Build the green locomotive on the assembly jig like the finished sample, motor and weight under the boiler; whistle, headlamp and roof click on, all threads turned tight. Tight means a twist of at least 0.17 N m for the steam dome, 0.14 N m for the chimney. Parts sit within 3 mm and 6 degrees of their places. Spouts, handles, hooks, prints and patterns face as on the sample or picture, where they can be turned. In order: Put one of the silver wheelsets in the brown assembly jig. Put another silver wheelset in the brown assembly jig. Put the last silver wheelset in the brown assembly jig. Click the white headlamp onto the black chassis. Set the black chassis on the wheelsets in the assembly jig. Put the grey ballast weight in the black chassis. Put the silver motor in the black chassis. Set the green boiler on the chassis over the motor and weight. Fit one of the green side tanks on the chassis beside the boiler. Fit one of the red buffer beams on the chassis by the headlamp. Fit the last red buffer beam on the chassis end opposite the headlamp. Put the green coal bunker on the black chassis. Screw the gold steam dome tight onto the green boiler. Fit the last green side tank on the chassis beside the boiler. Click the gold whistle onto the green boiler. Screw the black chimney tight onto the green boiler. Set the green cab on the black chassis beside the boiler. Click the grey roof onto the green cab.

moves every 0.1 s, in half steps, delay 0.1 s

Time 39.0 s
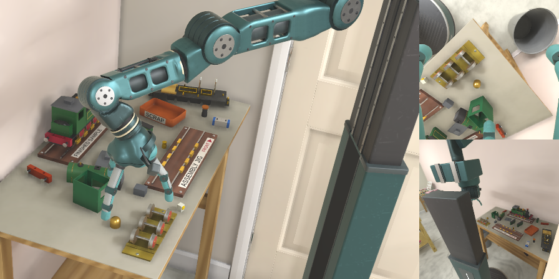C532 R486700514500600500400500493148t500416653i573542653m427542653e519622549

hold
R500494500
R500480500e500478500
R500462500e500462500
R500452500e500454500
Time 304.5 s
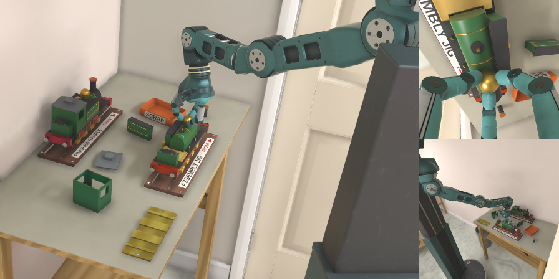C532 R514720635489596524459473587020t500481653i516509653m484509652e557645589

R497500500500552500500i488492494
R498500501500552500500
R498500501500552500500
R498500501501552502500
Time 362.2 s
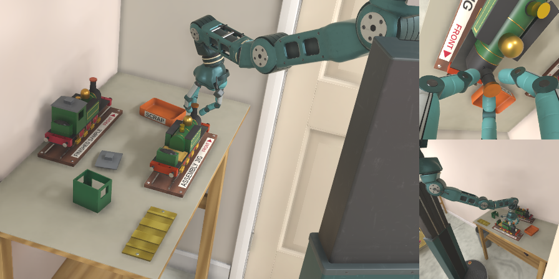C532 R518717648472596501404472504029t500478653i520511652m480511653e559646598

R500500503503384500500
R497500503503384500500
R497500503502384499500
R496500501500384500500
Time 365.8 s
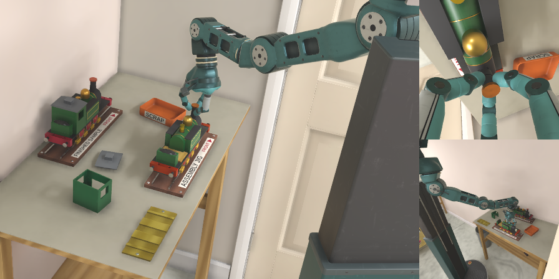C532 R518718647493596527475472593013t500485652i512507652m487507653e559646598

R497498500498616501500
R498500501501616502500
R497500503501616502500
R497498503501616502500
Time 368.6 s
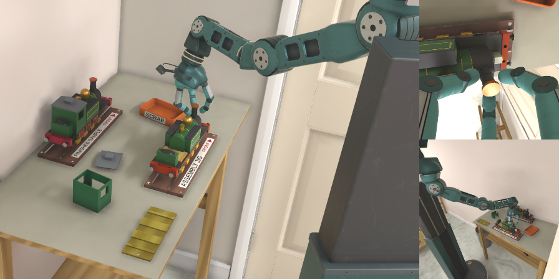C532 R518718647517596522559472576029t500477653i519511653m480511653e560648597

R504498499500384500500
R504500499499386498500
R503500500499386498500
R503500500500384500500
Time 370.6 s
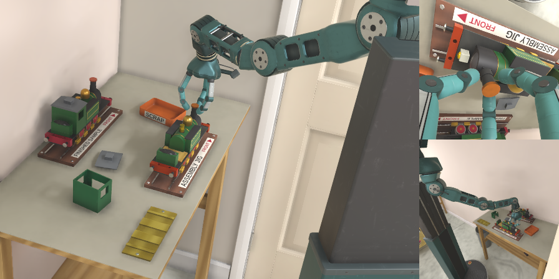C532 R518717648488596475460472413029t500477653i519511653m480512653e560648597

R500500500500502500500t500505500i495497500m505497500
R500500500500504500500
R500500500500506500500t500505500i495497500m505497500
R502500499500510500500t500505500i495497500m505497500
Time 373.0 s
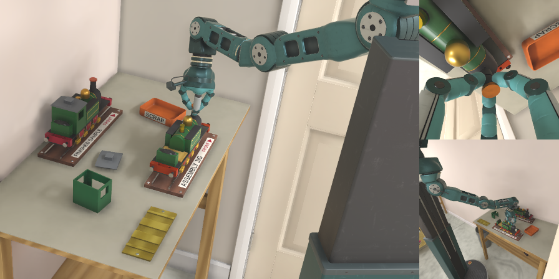C532 R518718647501596528504472596011t500486652i512507652m488507652e560646598

R500498500500550500500
R500498500500550500500
R500498500501552502500
R497498500501552502500
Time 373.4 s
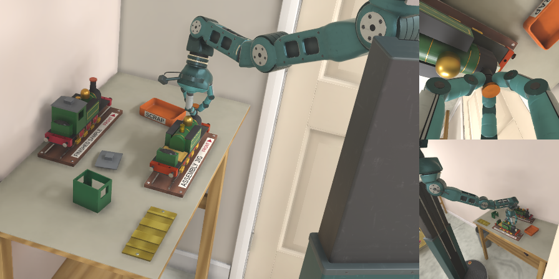C532 R518718647511596525538473589011t500486652i512507652m488507652e560646598

R498498501500552500500
R500498500500552500500
R500498500500552500500
R498498501501552502500
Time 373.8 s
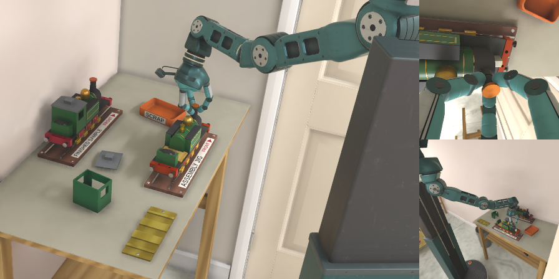C532 R518718647519596519567473569011t500486652i512507652m488507652e560647598

R498498501500552500500
R500498500502552499500
R500498500502554499500
R500498500503554500500
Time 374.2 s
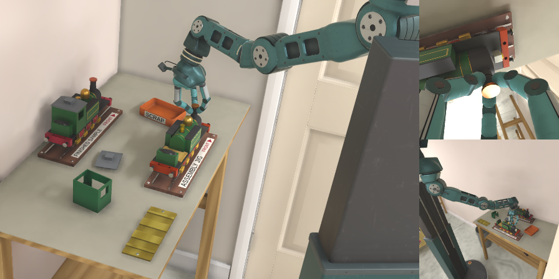C532 R518718647525596511587473540012t500486652i512507652m487507653e560647598

R500498500500554500500
R500498500500552500500
R500498500502540499500
R500500500503528500500
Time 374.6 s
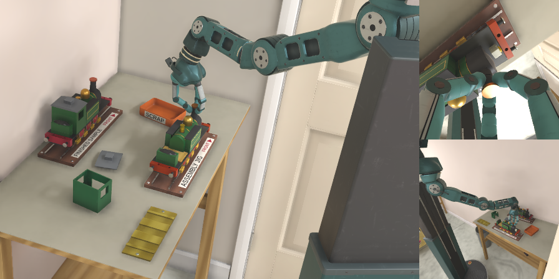C532 R518718648527596502596473510011t500486652i512507652m487507653e560648597

R500500500502520499500
R502498499500498500500
R500498497
hold
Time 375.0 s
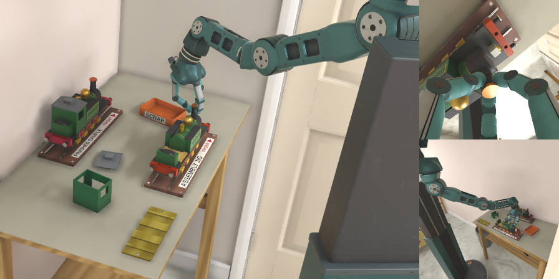C532 R518718648527596501596473508011t500486652i512507652m487507653e560648597

hold
hold
R502498499500518500500
R500500500500534500500
R500500500502542499500
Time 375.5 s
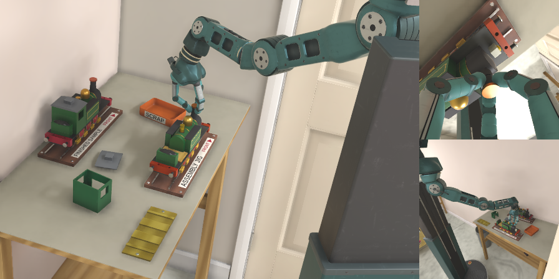C532 R518718648527596499596473501011t500486651i511507652m487507653e561648597

R500500500502540499500
R500500500500526500500
hold
hold
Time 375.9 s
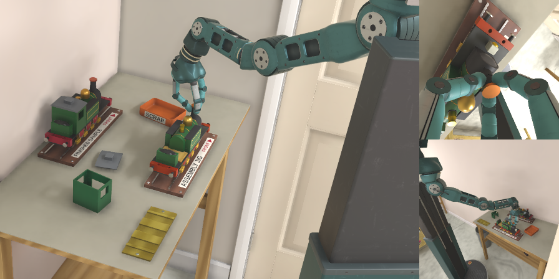C532 R518718648526596494595473482011t500486651i511507652m487507653e560648597

R499500498502490499500t500515492i479489486m523486484
R496500498502476499500t500514493i481490488m521488485
R494498499502468499500t500512494i482491489m520488487
R494498499500470500500t500511494i483492490m519489488
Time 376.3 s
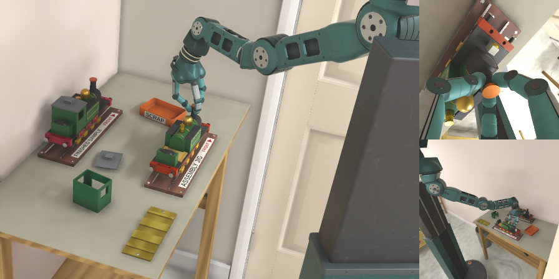C532 R517718648527596497596473493011t500486651i512507652m487508653e560647598

R496498501500480500500i484492490m518489488
Rt500510495i484492491m518490489
R498498501i484493491
Ri485493491m517490489
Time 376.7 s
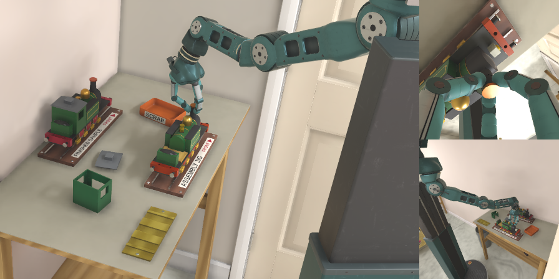C532 R517718648527596501596473505012t500486651i512507652m487508653e559645598

Ri485493491
Rt500509496i485493492
Ri485493492
Ri485493492
Ri485493492
Ri485493492
Ri485493492
Ri485493492
Ri485494492
R500496500t500505498i492497496m509495495
Rt500501500i499500500m501500500
R500494500t500499500i501500500m499500500
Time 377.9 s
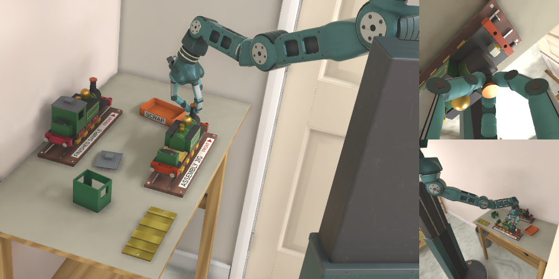C532 R517718648527596501596473505013t500485652i512507652m486508653e559645598

Rt500498500i501501500m499501500
R502488499t500498499i501501499m499501499
R502476499t500498499i502501499m498501499
R495464491499498498500t500492500i508505499m493504499
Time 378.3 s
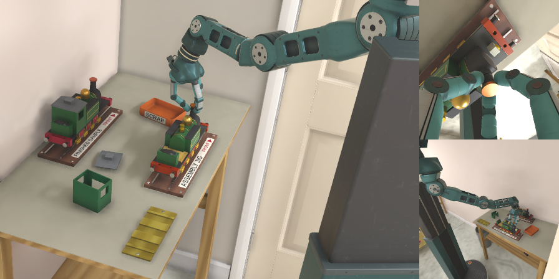C532 R517716648527596501596473504020t500483652i515509653m483510654e560646598

R487456475495494494500t500486500i514508499m488507498
R476458449492490491500t500482500i516509500m485508499
R465468426488486489500t500482500i515509500m485509500
R458482405485482489500t500483501i514508501m485508501
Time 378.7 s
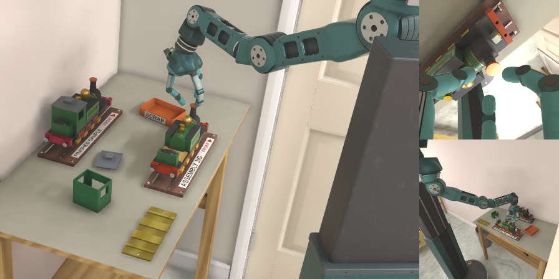C532 R513708641531595499595469510051t500466652i529517652m471517652e556647594

R456492396485480491500t500483500i515509500m485509500
R457504391486480493500t500483500i516509500m485509500
R458510389488482495500i512507500m488507500
R458514389489482496500m493504500
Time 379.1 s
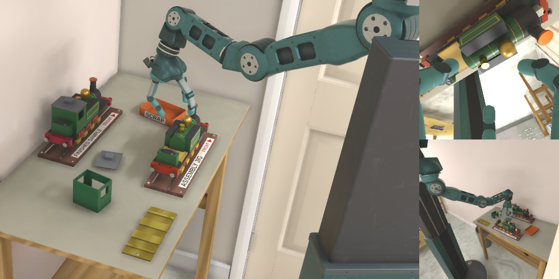C532 R504707619537593495590465527093t500444652i547527653m453527652e550649585

R459518391490480498500
R461520390492480499500
R463522388493480501500
R464522390494482502500
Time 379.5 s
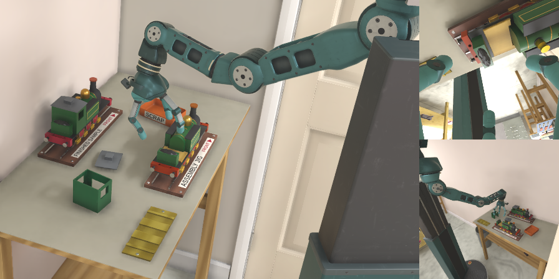C532 R496710597540592494585466541102t500441652i551530653m449530652e545652574

R465522391495482504500
R467522390495482507500
R467524387496482508500
R470524388498482510500
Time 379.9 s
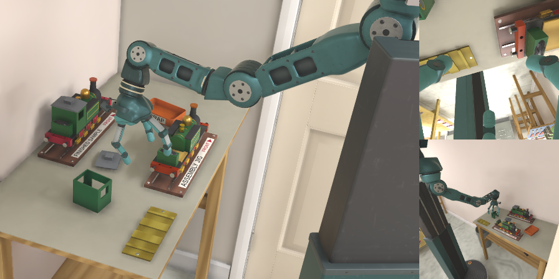C532 R488715574537593497579470553102t500441652i552530653m449530652e543655562

R470524388497482513500
R470522388496484514500
R470522388497484515500
R471520389498484517500
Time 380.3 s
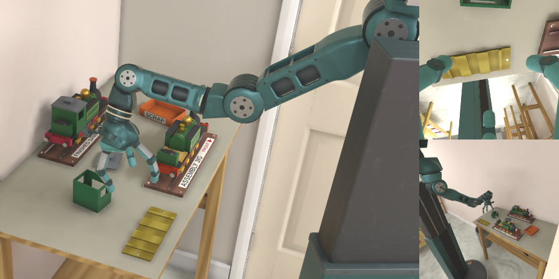C532 R482720551530595499574477563102t500441652i552530653m448530652e543658551

R474522389498486520500
R478520394498488520500
R480518403498488520500
R481514414497490518500
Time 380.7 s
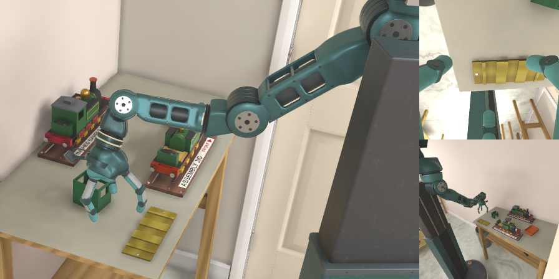C532 R476725528517598502570487570102t500441652i552530653m448530652e544660540

R486514423497492515500
R488510435497494515500
R490508446499494514500
R493506457499496511500
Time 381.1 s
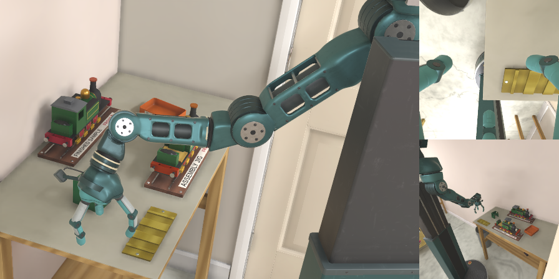C532 R472727513506600501567495574102t500441652i552530653m448530652e546661534

R495504468499496508500
R498504481499498506500
hold
R499500498
